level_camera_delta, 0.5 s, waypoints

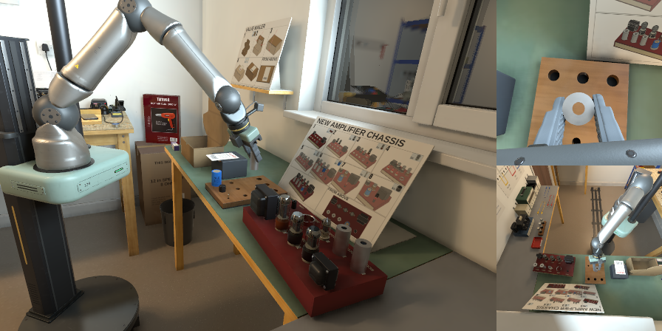R 38 277 893, 42 85 32, 61 0 -80, 29. Base. Camera 411, 2 33 94, 100 -6 0

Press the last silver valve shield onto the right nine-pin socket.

R579452331499527503471 B500500500
